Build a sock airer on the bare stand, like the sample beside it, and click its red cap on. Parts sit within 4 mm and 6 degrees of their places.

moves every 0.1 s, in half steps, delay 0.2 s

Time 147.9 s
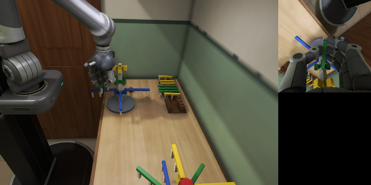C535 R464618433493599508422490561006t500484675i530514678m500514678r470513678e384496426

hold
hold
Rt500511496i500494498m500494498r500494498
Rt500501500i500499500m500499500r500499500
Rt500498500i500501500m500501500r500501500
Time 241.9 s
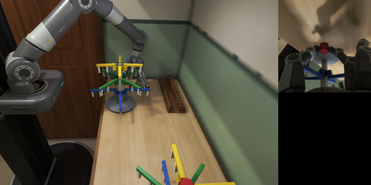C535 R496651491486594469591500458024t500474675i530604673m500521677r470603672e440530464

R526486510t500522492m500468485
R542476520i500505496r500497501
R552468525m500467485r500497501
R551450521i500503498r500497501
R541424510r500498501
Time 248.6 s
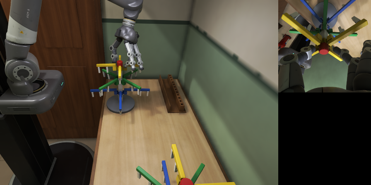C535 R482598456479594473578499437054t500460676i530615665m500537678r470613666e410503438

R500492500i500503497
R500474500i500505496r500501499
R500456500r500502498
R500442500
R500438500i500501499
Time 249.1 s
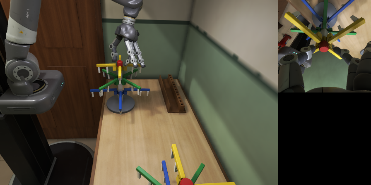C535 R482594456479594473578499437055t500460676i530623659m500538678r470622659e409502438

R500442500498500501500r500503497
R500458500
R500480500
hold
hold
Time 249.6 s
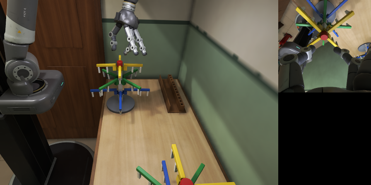C535 R482580456480594473578499437055t500460676i530625657m500538678r470622659e406501437

R500500500
hold
hold
hold
hold
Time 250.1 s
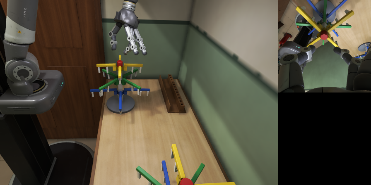C535 R482580456479594472578499437055t500460676i530625657m500538678r470622659e406501437

hold
hold
hold
hold
hold
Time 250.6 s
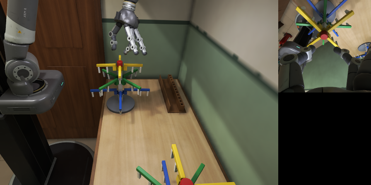C535 R482580456479594472578499437055t500460676i530625657m500538678r470622659e406501437

done
